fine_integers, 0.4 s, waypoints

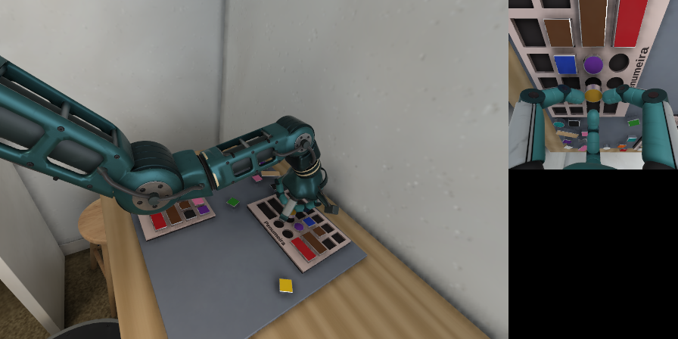R 633 -10 40, -2 19 -98, -89 44 10, 28, tips 0 -23 137, 20 12 136, -18 10 135. Base. Camera 283 -324 476, 47 66 -58, 86 -50 12
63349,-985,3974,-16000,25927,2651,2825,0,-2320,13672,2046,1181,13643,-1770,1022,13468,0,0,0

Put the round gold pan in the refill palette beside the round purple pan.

63355,-971,2876,-15941,25907,2599,1365,0,-1999,13516,1702,956,13449,-1765,977,13452,1,0,1
